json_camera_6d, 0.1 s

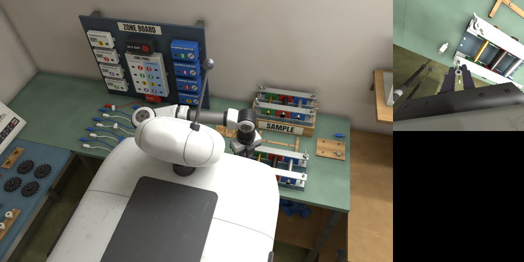R 192 106 1277, 8 64 76, 92 -34 19, 17. Base. Camera 2034, -8 -64 -76
{"arm": {"position": [0.192, 0.106, 1.277], "rotation": [-0.375, -0.691, 0.618, 0.923, -0.336, 0.185], "gripper": 0.017}, "base": [0.000, 0.000, 0.000]}

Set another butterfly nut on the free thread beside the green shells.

{"arm": {"position": [0.192, 0.106, 1.281], "rotation": [-0.373, -0.668, 0.644, 0.924, -0.332, 0.190], "gripper": 0.000}, "base": [0.000, 0.000, 0.000]}
